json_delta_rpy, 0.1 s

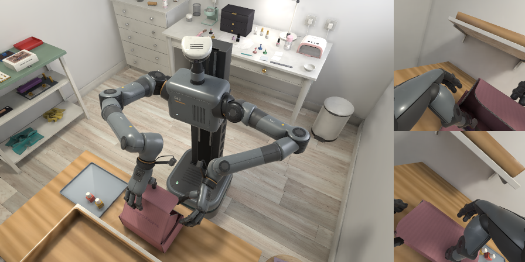R 613 68 198, -5 2 -100, 99 -9 -5, 76, tips 17 1 123, 28 93 125, 6 93 125, -17 93 121. L 584 199 137, 60 -65 -47, -74 -68 0, 63, tips 16 -6 124, 27 -86 125, 6 -85 125, -16 -90 122. Base. Camera 929 439 1047, -60 -30 -74, -45 89 0

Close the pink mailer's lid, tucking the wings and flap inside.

{"right": {"position": {"x": -0.2, "y": 0.1, "z": -4.0}, "grip": 0.80}, "left": {"position": {"x": -6.7, "y": 12.6, "z": 2.2}, "rotation": {"roll": 1.5, "pitch": 1.2, "yaw": -1.7}, "grip": 0.80}}
